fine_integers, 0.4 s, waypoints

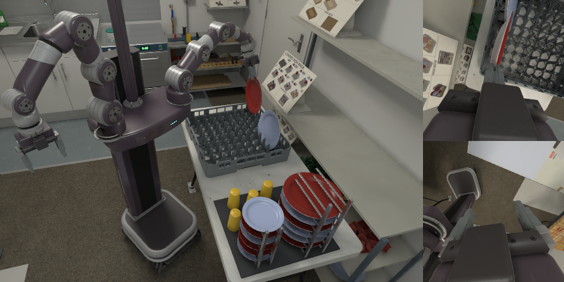R 126 -444 440, 0 -1 -100, 0 -100 1, 94. L 115 719 330, 43 -4 -90, -39 -91 -15, 3. Base. Camera 955 -538 1083, -52 56 -65, 72 70 3
12569,-44405,43992,31343,9,-1,9400,11450,71877,32959,-29395,6516,-6771,272,0,0,0

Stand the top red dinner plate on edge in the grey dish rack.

12567,-44433,43982,31358,9,-22,9400,11339,71828,29537,-29520,6391,-6647,20,-4,-9,1
